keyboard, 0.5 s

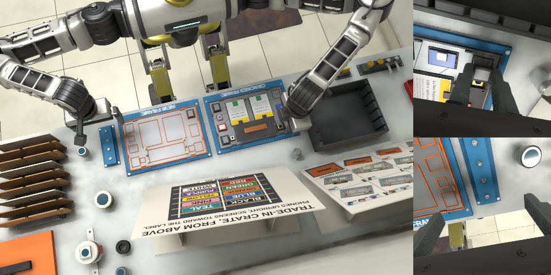R -325 908 315, 0 100 0, -97 0 -24, 110. L 224 962 336, 0 100 0, 24 0 -97, 25. Base. Camera 989, -2 96 29, 100 2 0

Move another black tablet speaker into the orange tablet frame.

L> a65 r13 s16 x4
